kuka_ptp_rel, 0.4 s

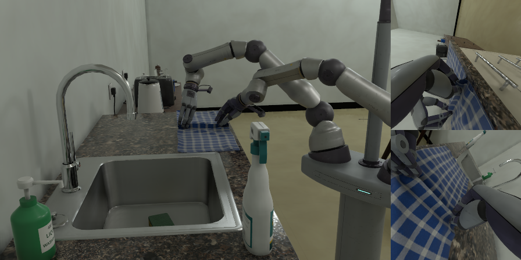R joints 45 26 67 30 70 -120, 427 -593 934, 28 -13 -95, 54 84 4, 0, tips 17 41 137, 23 58 139, 6 56 140, -12 53 134. L joints -70 71 55 32 21 -98, 297 -507 933, 48 -47 -74, 62 78 -9, 0, tips 15 -43 137, 23 -58 138, 5 -55 139, -12 -52 134. Camera 1336 767 1387, -55 -78 -28, -81 58 -3

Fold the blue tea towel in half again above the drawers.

R: PTP_REL {A1 -2.83, A2 -2.31, A3 -2.39, A4 -1.59, A5 2.70, A6 5.04}
R: SET_thumb({thumb_x -3.7, thumb_y -18.2, thumb_z 11.5})
R: SET_index({index_x 0.8, index_y 10.7, index_z 6.3})
R: SET_middle({middle_x 0.0, middle_y 6.4, middle_z 3.4})
L: PTP_REL {A1 0.40, A2 -3.30, A3 -0.44, A4 -3.84, A5 3.42, A6 3.94}
L: SET_thumb({thumb_x -3.2, thumb_y 18.9, thumb_z 13.0})
L: SET_index({index_x 0.7, index_y -11.1, index_z 6.9})
L: SET_middle({middle_x 0.0, middle_y -5.8, middle_z 3.6})
